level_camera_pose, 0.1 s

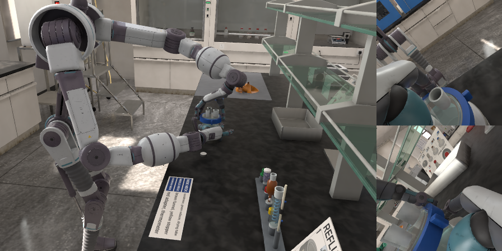R 140 633 1516, -6 9 99, 99 11 5, 119, tips 10 2 154, 34 109 157, 6 176 138. L 138 585 1527, -1 100 0, 99 1 -16, 113, tips 17 7 153, 29 -128 154, 5 -123 155. Base. Camera 1512, 1 39 92, 100 -3 0
R535658629494509599599511505119t500500500i500500500m500500500 L534646632499600500599501484113t500500500i500500500m500500500 B500500500

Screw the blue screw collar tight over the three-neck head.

R535658627494510599599510505118t500502500i500501500 L535647632501600500599500483098t500476503i500517504m503513500
